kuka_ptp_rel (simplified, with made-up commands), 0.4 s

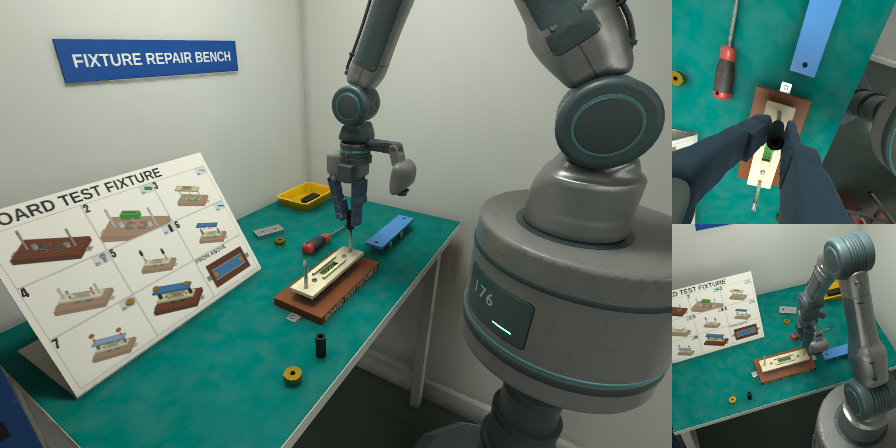R joints 47 30 129 0 21 -85, 307 -299 131, 0 0 -100, -61 79 0, 17. Torso joints 258. Base. Camera 589 408 483, -29 -85 -43, -95 32 0

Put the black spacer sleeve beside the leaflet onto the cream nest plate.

PTP_REL {A1 0.03, A2 0.82, A3 -0.03, A4 0.00, A5 -0.79, A6 -0.03}
GRIP(14.1)
